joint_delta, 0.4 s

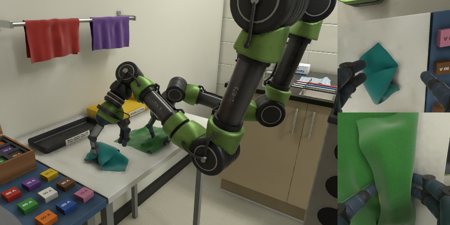R joints -27 5 101 -17 -70 -154, 519 -30 18, 0 0 -100, -100 -3 0, 47, tips 0 -32 145, 12 32 147, -12 31 147. L joints -5 8 113 -42 -105 -112, 520 252 107, 10 0 -99, 21 98 2, 84, tips 0 51 146, 12 -50 147, -12 -50 147. Torso joints 660. Base. Camera -88 822 549, 52 -77 -37, -83 -56 2

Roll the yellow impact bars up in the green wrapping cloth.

R489509488443475590485t500507498i500493499m500494499 L500500500500500500501t500500500i500500500m500500500 B500500500
